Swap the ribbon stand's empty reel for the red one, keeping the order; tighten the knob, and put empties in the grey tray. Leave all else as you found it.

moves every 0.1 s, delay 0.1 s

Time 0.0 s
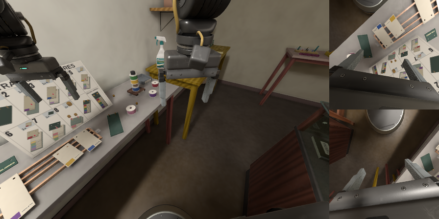C541 R515549319500600500401500485110e575467285 L410557332500600500401500485110e388485272

hold
R506501502500505500500e506503505 L503500496500505500500
R515503505500513500500e516508514 L507499490500513500500
R529505509500518500500e528513519 L513498481500519500500
R540507512500520500500e537517520 L519497473500520500500
R547508514500521500500e541519517 L522497468500520500500
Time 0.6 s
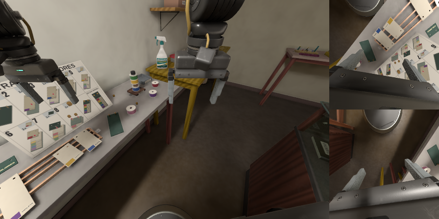C541 R523550321500600500400500503110e581470289 L413557327500600500400500504110e387484270

R550508515500521500500e541520514 L523497466500521500500
R550508516500520500500e538518507 L519498470500521500500
R549508516500520499500 L515499477499521500500
R542507513500520499500 L509499487499515500500
R532505510500520499500
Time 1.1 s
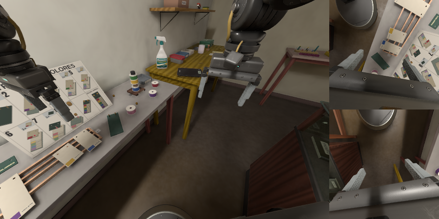C541 R547554329499600500408499539110e601480295 L423555313499600500408499539110e384482262

R520504507500515499500 L500500499
R509502503501508499500 L499500500500500499500
hold
R499499500500500500500
R499499500
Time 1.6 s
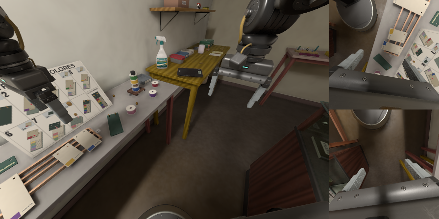C541 R554556332500600501416500554110e607482294 L423555312500600500409500542110e384482261

hold
hold
B505500495
L500500499 B512500488
B521500478
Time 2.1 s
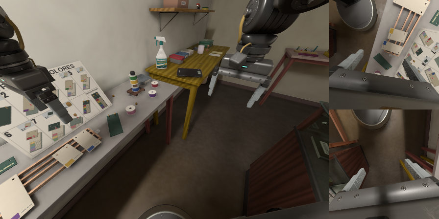C541 R554555332500600500416500554110e606482295 L423555312500600500409500542110e384482260

R501502503 L501501504 B529499470
B537499461
B544498455
R501500500 B552498448
B557497443
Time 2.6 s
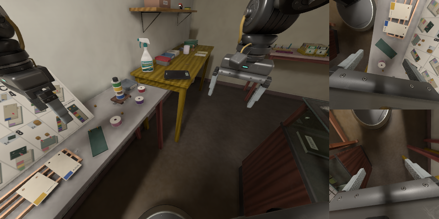C541 R554555332500600500416500554110e606482294 L423555312500600500409500542110e384482256

B562496437
B566496432
R502500501 L502500501 B569496431
B572495428
R501500500 B574495425
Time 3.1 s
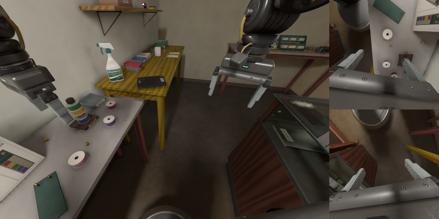C541 R555555332500600500416500554110e606482293 L423555312500600500409500542110e384482254

B574495426
B573495427
B571495427
B570495429
B566495434
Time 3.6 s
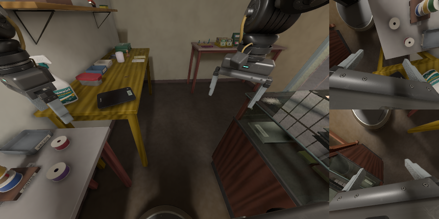C541 R555555331500600500416500554110e606482293 L423556312500600500409500542110e384482255

B563496438
B557496445
B550497450
R500499498 B543497457
B537498465
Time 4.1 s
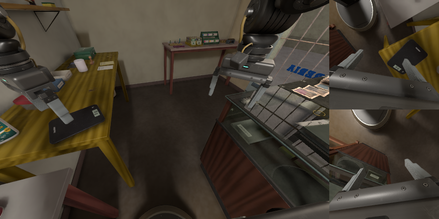C541 R555556331500600500416500554110e606482293 L423556312500600500409500542110e384482256

L500499498 B529498473
R499499499 B521499480
B512499488
R499499498 L499499497
B500499503
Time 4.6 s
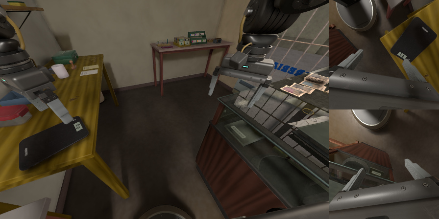C541 R554556332500600500416500554110e607482293 L423555312500600500409500542110e384482260

B500499509
B500499516
B500499524
R499500501 L499500500 B500499532
B500499540
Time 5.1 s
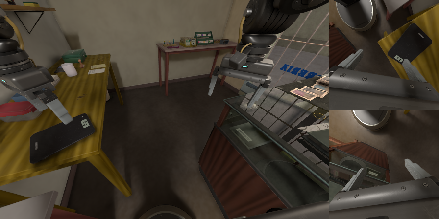C541 R554556332500600500416500554110e607482293 L423555312500600500409500542110e384482262

B500499547
B500499553
R499500500 B500499558
L500500499 B500499563
B501499568
